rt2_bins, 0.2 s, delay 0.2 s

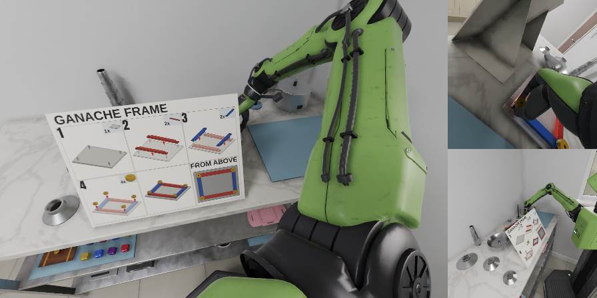R 478 -392 42, 0 0 -100, 31 95 0, 13, tips 16 28 125, 15 66 126, 7 44 65, -10 43 58. Base. Head -38 48. Camera 112 -49 492, 53 -41 -74, -62 -79 0

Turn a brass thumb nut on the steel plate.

0 128 128 128 128 128 128 220 119 132 128 137 123 128 128 128 129 128 128 129 128 128 128 128 128
